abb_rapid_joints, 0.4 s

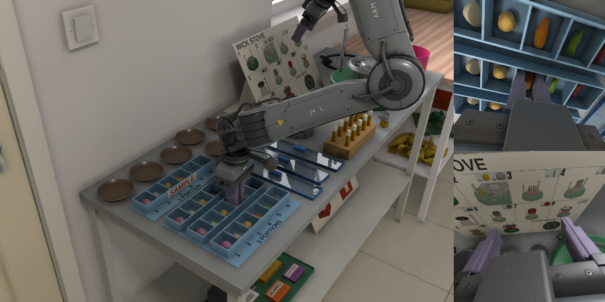R joints 5 64 -40 133 -53 -64 109, 349 -277 255, 48 -7 -87, 8 -99 12, 94. L joints -35 1 20 101 -30 -65 16, 170 347 24, 0 0 -100, 8 -100 0, 15. Torso joints 628. Base. Camera -356 1075 739, 51 -67 -53, -80 -60 0
T_ROB_R: MoveAbsJ [5.3,63.7,-39.9,133.3,-52.7,-63.9,109.3], vmax, fine, tool0;
T_ROB_R: g_MoveTo 94.0;
T_ROB_L: MoveAbsJ [-35.3,1.3,20.0,101.4,-30.3,-65.1,16.5], vmax, fine, tool0;
T_ROB_L: g_MoveTo 14.6;
Set_torso [627.8];
Set_base [0.0,0.0,0.0];

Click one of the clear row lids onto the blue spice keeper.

T_ROB_R: MoveAbsJ [5.3,63.7,-39.8,133.3,-52.7,-63.8,109.3], vmax, fine, tool0;
T_ROB_L: MoveAbsJ [-35.5,1.3,19.8,101.6,-30.2,-65.3,16.5], vmax, fine, tool0;
Set_base [-0.1,-0.1,0.0];
